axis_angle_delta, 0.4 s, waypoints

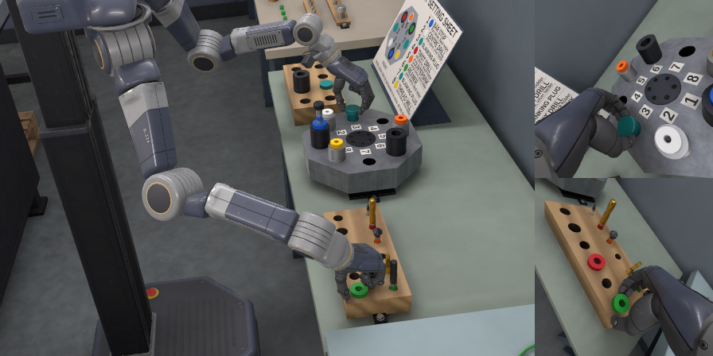R 476 -488 839, 0 0 -100, 86 51 0, 42, tips 15 19 125, 23 75 125, 7 75 125, -10 41 66, -21 39 60. L 578 110 894, 0 0 -100, -91 42 0, 32, tips 15 -23 124, 23 -70 125, 5 -70 125, -10 -43 56, -22 -42 51. Base. Camera 302 -1462 1820, 2 81 -58, 99 -8 -9

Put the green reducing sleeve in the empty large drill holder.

right position: 0.0 0.0 0.0; gripper: 4.1; thumb: 0.0 0.0 0.0; middle: 0.0 0.0 0.0; ring: 0.0 0.0 0.0; little: 0.0 0.0 0.0
left position: -0.1 0.0 -1.3; rotation: -0.39 0.77 0.50 0.2; gripper: 1.7; thumb: 0.3 -3.8 -1.5; index: -0.2 1.9 -0.6; middle: 0.0 2.0 -0.8; ring: 0.0 0.0 0.0; little: 0.0 0.0 0.0
base: 0.0 0.0 0.0
